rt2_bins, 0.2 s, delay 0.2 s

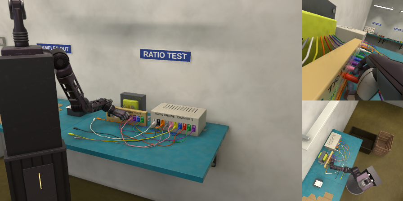R 286 -592 38, 15 -50 -86, -75 -62 23, 10, tips 13 23 91, 15 55 91, 6 36 58, -8 34 51, -18 33 46. Base. Camera -1385 -17 724, 87 -40 -30, -42 -91 0

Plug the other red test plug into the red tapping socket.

0 128 137 142 132 128 137 223 128 128 128 128 126 128 128 128 128 128 128 129 128 128 128 128 128 128
